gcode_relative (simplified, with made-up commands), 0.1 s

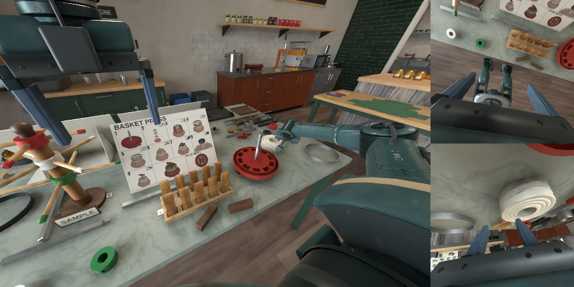R 486 -728 87, 36 -61 -71, 86 51 0, 56. L 352 -12 430, 0 0 -100, 0 -100 0, 110. Base. Camera 106 -45 530, 71 -42 -57, -51 -86 0

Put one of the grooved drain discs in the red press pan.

T1 G91 G1 X-0.2 Y-0.5 Z0.2
M100 (base) 21.2 4.1 -1.0
